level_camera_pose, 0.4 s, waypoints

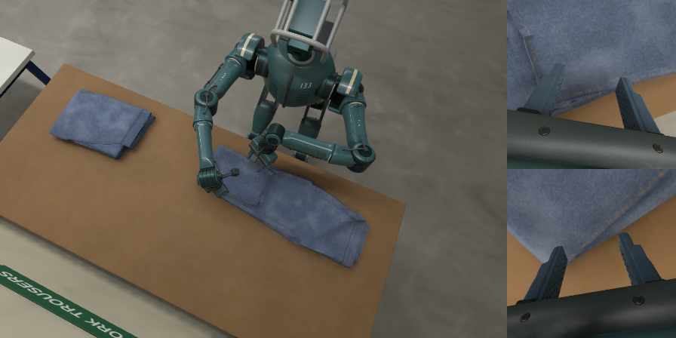R -132 1074 289, 6 99 14, 58 8 -81, 58. L 7 1068 384, -34 92 -18, -59 -6 80, 58. Base. Camera 1181, 0 95 32, 100 0 0
R467768322506599514558508419058 L502767346466592482441494580058 B500500500

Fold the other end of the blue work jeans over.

B512537500
